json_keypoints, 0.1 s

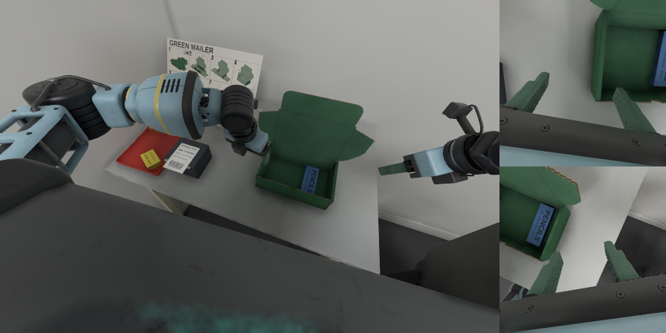R 492 -259 202, 38 21 -90, 50 -87 1, 60. L 492 113 128, 25 -8 -96, -26 -96 1, 92. Base. Head 16 55. Camera 151 20 564, 55 16 -82, 28 -96 0
{"right": {"points": [446.2, -284.8, 309.7, 471.8, -224.7, 201.3, 511.9, -294.0, 202.0]}, "left": {"points": [462.3, 123.2, 244.0, 477.7, 59.4, 129.0, 507.1, 167.5, 127.5]}, "base": [0.0, 0.0, 0.000], "head": [0.280, 0.959]}

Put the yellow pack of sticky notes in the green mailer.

{"right": {"points": [446.0, -284.5, 310.1, 471.6, -224.6, 201.7, 511.7, -293.9, 202.4]}, "left": {"points": [450.2, 187.0, 243.6, 463.4, 121.7, 129.1, 498.4, 228.1, 127.3]}, "base": [0.0, -0.1, 0.000]}
